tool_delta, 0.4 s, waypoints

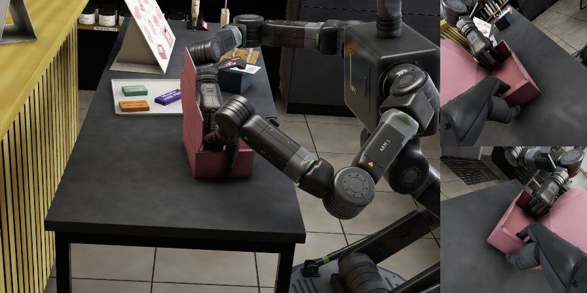R 37 782 1718, 0 100 1, 19 0 -98, 16, tips 16 36 124, 23 55 126, 4 78 124, -12 62 121, -28 64 109. L 73 788 1512, 1 100 0, 19 0 -98, 5, tips 16 -38 123, 21 -57 125, 4 -58 124, -12 -58 121, -28 -57 110. Base. Camera 1614, 3 43 90, 100 -7 0

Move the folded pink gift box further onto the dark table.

R500502504499500500486t501514495i498486495r500501500l500500500 L500500504500499499495t501486495i499510496m500502499r500501500l500501500 B500500500
